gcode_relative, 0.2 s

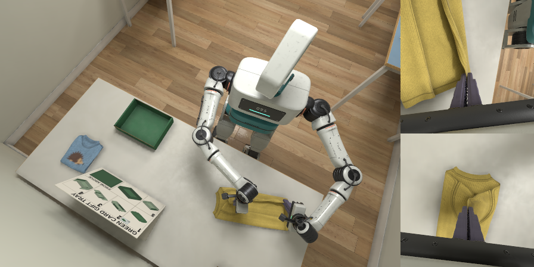R 543 54 70, 9 2 -100, -96 -25 -10, 3. L 443 301 37, -49 -10 -86, -85 -17 50, 3. Base. Camera 679 -119 1196, -35 -11 -93, -36 93 3

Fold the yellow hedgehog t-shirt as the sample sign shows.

T1 G91 G1 X14.3 Y3.5 Z-18.5 A0.5 B-0.8 C0.4 S0.9
T2 G91 G1 X5.5 Y1.4 Z-1.7 A-0.2 B2.3 C0.0 S0.3
